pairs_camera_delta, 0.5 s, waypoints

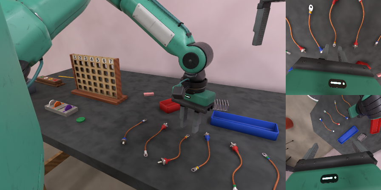R 281 -101 333, 3 91 41, -43 -36 83, 110. L 141 94 525, 3 91 41, -68 -28 67, 30. Camera 349, -3 -91 -41

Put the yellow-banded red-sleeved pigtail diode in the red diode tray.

R: position x=+0 y=+0 z=+0 rotation rx=+0.1 ry=+0.0 rz=+0.0 | L: position x=+0 y=+4 z=+2 rotation rx=+0.1 ry=+0.1 rz=-0.2
